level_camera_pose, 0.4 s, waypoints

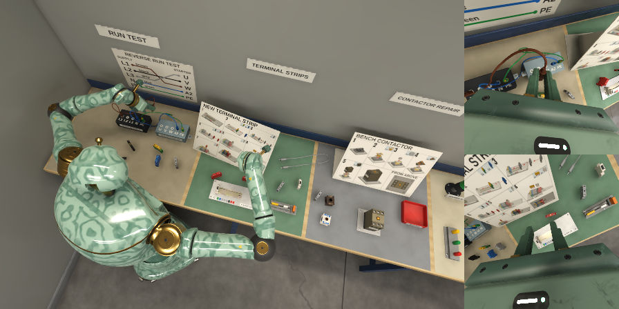R 122 1102 459, 10 93 37, 83 13 -55, 34. L -359 1169 787, 43 86 27, 70 -13 -70, 12. Base. Camera 1415, 3 91 42, 100 -4 0
R531775365510593537583513445034 L410792447543586527570487430012 B500500500

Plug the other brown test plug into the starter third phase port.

L424807446570561537550495413000
